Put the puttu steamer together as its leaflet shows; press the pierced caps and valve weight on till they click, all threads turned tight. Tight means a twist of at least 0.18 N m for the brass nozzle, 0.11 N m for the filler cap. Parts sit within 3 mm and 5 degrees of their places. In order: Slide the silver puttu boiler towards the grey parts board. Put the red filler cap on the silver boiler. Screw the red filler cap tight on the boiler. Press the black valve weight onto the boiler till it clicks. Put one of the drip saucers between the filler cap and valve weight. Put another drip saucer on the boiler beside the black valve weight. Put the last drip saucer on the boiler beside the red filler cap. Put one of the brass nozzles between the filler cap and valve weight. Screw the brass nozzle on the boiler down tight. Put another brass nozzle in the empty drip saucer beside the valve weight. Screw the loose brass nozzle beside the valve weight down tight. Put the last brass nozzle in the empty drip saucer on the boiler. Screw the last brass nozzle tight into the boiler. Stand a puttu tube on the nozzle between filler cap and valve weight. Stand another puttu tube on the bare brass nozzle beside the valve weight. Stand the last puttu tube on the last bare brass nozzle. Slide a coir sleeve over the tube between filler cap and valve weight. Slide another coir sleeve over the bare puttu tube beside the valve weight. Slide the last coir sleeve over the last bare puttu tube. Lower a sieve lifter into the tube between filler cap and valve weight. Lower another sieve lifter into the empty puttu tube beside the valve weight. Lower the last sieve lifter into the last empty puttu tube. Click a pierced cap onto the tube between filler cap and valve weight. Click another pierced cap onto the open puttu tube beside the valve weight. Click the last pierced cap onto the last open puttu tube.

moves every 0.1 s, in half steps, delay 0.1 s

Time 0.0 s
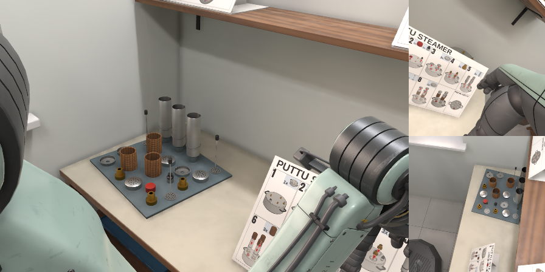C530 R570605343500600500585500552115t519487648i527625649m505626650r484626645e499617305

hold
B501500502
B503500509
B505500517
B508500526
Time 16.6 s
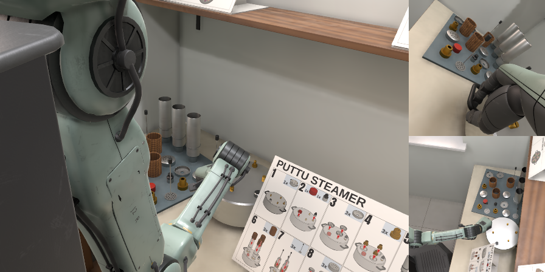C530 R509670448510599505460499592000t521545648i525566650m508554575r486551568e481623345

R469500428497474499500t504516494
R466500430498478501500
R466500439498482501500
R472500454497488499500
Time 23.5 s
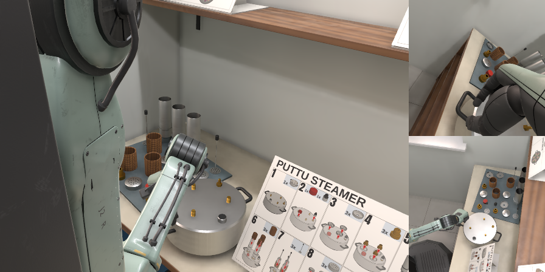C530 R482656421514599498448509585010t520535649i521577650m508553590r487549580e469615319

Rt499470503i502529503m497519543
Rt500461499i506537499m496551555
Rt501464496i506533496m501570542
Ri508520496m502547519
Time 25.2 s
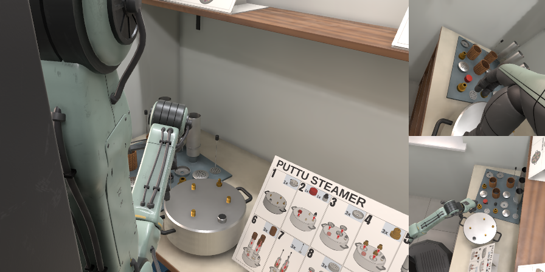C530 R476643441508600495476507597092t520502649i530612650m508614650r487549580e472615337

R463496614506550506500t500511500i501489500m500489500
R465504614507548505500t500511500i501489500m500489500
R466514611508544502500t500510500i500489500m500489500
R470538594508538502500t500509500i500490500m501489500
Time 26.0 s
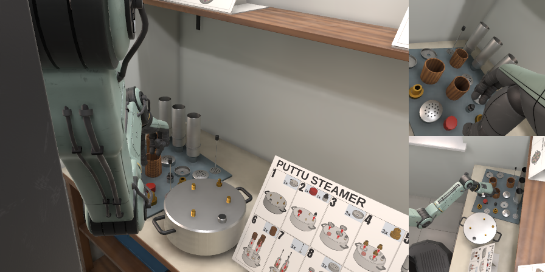C530 R462654484500600498538501593049t520522649i531589650m508590650r487549580e466606370

R503522496t500501500i500499500m500499500r500499500
R503504496502500499500t500506499i500497499m500497499r500500499
Rt499496501i500503501m500502501r500500501
hold
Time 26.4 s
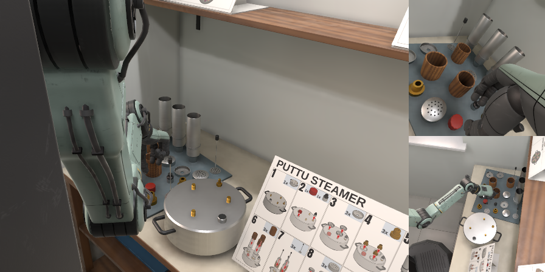C530 R462661484500600500539501592040t520527648i531586650m508587649r487548579e466606369

R503500501
B500500501
B500500502
R503500501 B500500503
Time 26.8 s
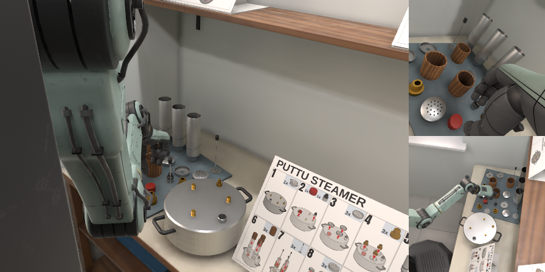C530 R463661484500600500539500592044t520525649i530588650m508588650r487548580e466606369

R504500500500502500500 B500500504
R506500499 B500500505
R509500500 B500500506
R512500501500502500500 B500500507
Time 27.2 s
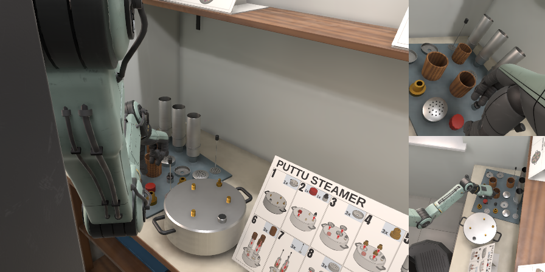C530 R461661484500600500539500592044t520525649i530588650m508588650r487548580e465606369

R513500500 B500500507
R516500501500502500500 B500500508
R518500500500504500500 B500500509
R518500500 B500500510
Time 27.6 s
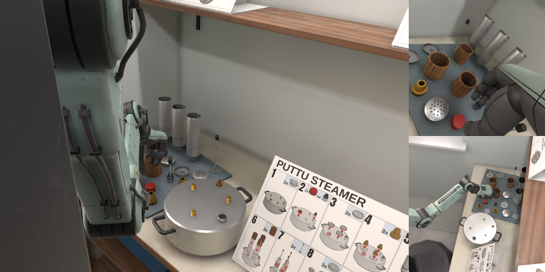C530 R461661484500600500538500593044t520525649i530588650m508588650r487548580e465606369

R521500501500504500500 B500500510
R525500501 B500500511
R527500500500504500500 B500500512
R527500501500504500500 B500500513
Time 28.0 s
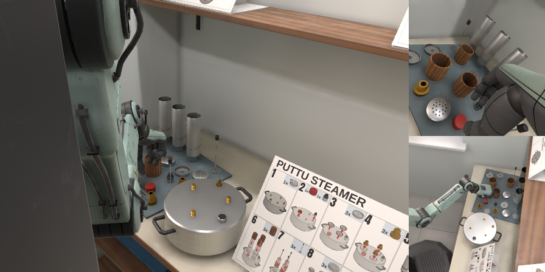C530 R460661484500600500537500593044t520525649i530588650m508588650r487548580e464606369

R529498500499504498500 B500500514
R531500501499506498500 B500500514
R533500501500506500500 B500500515
R535500500500506500500 B500500515
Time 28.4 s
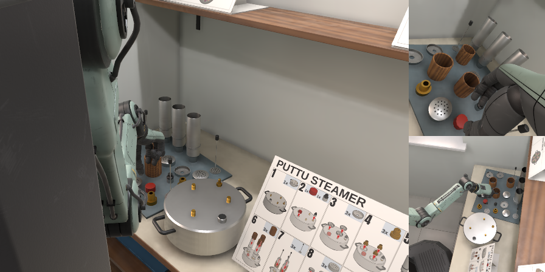C530 R459661484500600499537501593044t520525649i530588650m508588650r487548580e463606369

R535500501502506499500 B500500516
R538500502502506499500 B500500517
R539500500500506500500 B500500518
R540500500500506500500 B500500518
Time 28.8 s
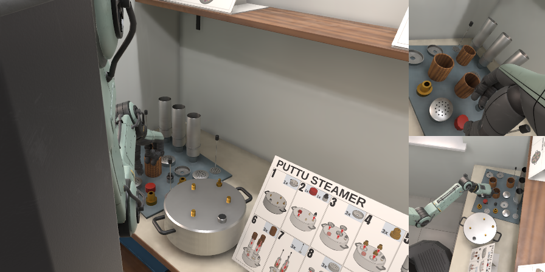C530 R458661484500600500537500593044t520525649i530588650m508588650r487548580e463607369

R543500502500508500500 B500500519
R545500502500508500500 B500500519
R546500500499508498500 B500500520
R546500501499508498500 B500500520
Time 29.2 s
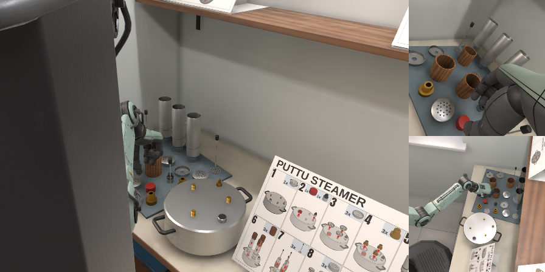C530 R457661484500600500536500593044t520525649i530588650m508588650r487548580e462607369

R548500501500508500500 B500500521
R550500501500508500500 B500500521
R552500501500508500500 B500500522
R552500502500508500500 B500500522
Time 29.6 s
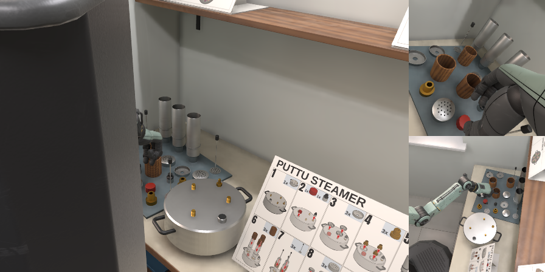C530 R457661484500600500536500593044t520525649i530588650m508588650r487548580e461607368

R551500501500508500500 B500500523
R553500502500510498500 B500500523
R555500500500510498500 B500500523
R557500501500510500500 B500500523
